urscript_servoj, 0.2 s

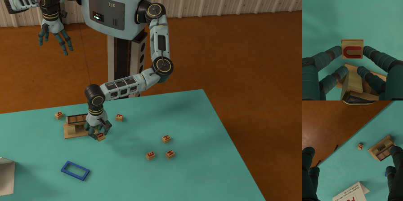R joints 87 28 -63 107 96 -115 -10, 403 -80 339, 0 0 -100, 0 100 0, 112, tips 19 -66 131, 19 66 131, -19 66 131, -19 -66 131. L joints 60 34 -67 77 -117 90 8, 545 213 77, 1 4 -100, 87 -49 -1, 28, tips 19 22 131, 19 -23 131, -19 -15 130, -19 15 129. Torso joints 679. Base. Camera 1228 687 1110, -67 -24 -70, -42 90 9
servoj([1.5246, 0.4959, -1.0979, 1.8744, 1.6710, -2.0135, -0.1797]) # right
rq_move(0) # right
set_thumb([0.019, -0.066, 0.131]) # right
set_index([0.019, 0.066, 0.131]) # right
set_middle([-0.019, 0.066, 0.131]) # right
set_ring([-0.019, -0.066, 0.131]) # right
servoj([1.0487, 0.6016, -1.1723, 1.3398, -2.0364, 1.5661, 0.1463]) # left
rq_move(191) # left
set_thumb([0.019, 0.022, 0.131]) # left
set_index([0.019, -0.023, 0.131]) # left
set_middle([-0.019, -0.015, 0.130]) # left
set_ring([-0.019, 0.015, 0.129]) # left
set_torso([0.679])
set_base([0.000, 0.000, 0.0000])

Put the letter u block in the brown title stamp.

servoj([1.0875, 0.5246, -1.1365, 1.3818, -2.0623, 1.6964, 0.6243]) # left
rq_move(225) # left
set_thumb([0.019, 0.020, 0.130]) # left
set_index([0.019, -0.018, 0.130]) # left
set_middle([-0.019, -0.019, 0.131]) # left
set_ring([-0.019, 0.019, 0.130]) # left
set_base([0.000, 0.000, -0.0004])
